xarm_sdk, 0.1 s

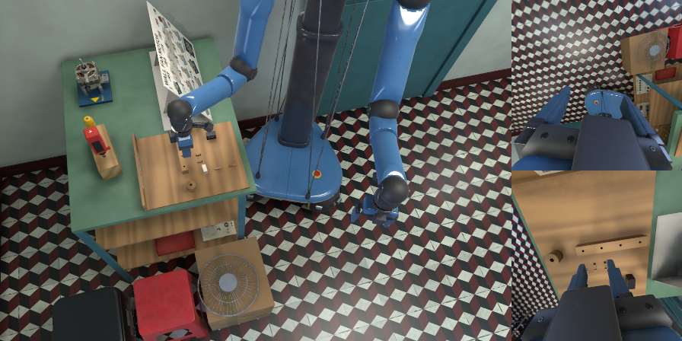R 413 -412 106, 1 -3 -100, -91 -42 1, 39. L 594 231 157, 0 0 -100, 0 -100 0, 94. Base. Camera 1103 -108 1356, -46 -3 -89, -15 99 4
right.set_servo_cartesian([412.5, -412.1, 106.1, 179.7, -1.8, -65.1])
right.set_gripper_position(351)
left.set_servo_cartesian([594.5, 231.3, 157.5, -180.0, 0.0, 0.0])
left.set_gripper_position(850)
base.move(0.0, 0.0, 0.0)

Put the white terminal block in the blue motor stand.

right.set_servo_cartesian([426.6, -366.4, 84.6, 180.0, -0.5, -63.0])
left.set_servo_cartesian([594.4, 231.1, 157.6, -180.0, 0.0, 0.0])
